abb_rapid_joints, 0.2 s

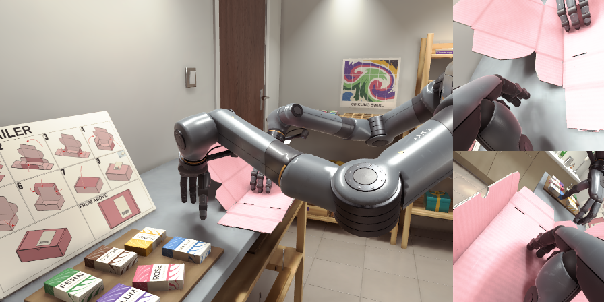R joints 41 36 -36 97 80 -76 -42, 562 -50 876, 1 3 -100, 2 100 3, 96, tips 17 -11 122, 29 106 123, 6 107 124, -18 107 121. L joints 36 52 -24 91 76 -73 -26, 632 265 908, -3 4 -100, -61 79 5, 96, tips 17 13 122, 29 -106 123, 6 -107 124, -18 -107 121. Torso joints 631. Base. Camera 209 938 1240, 45 -86 -24, -89 -46 -1
T_ROB_R: MoveAbsJ [40.9,36.1,-35.9,96.5,79.7,-76.2,-42.1], vmax, fine, tool0;
T_ROB_R: g_MoveTo 96.0;
T_ROB_R: Set_thumb [17.0,-11.3,121.9];
T_ROB_R: Set_index [29.1,106.2,123.1];
T_ROB_R: Set_middle [5.6,107.3,124.3];
T_ROB_R: Set_ring [-18.0,106.8,121.1];
T_ROB_L: MoveAbsJ [36.3,52.1,-24.0,90.6,76.4,-73.4,-25.9], vmax, fine, tool0;
T_ROB_L: g_MoveTo 96.0;
T_ROB_L: Set_thumb [16.7,12.6,121.6];
T_ROB_L: Set_index [29.1,-106.3,123.3];
T_ROB_L: Set_middle [5.6,-107.3,124.4];
T_ROB_L: Set_ring [-18.0,-107.1,120.9];
Set_torso [631.4];
Set_base [0.0,0.0,0.0];

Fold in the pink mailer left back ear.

T_ROB_R: MoveAbsJ [40.7,35.6,-36.5,95.4,79.6,-76.0,-42.6], vmax, fine, tool0;
T_ROB_R: g_MoveTo 86.4;
T_ROB_R: Set_thumb [18.9,-8.3,122.4];
T_ROB_R: Set_index [28.9,106.2,123.1];
T_ROB_R: Set_middle [5.6,103.1,126.4];
T_ROB_L: MoveAbsJ [36.8,51.6,-24.4,89.9,76.2,-73.3,-26.0], vmax, fine, tool0;
T_ROB_L: g_MoveTo 94.0;
T_ROB_L: Set_thumb [16.7,2.6,123.6];
T_ROB_L: Set_index [29.1,-103.3,124.3];
T_ROB_L: Set_middle [5.6,-103.3,124.4];
T_ROB_L: Set_ring [-18.0,-103.1,120.9];
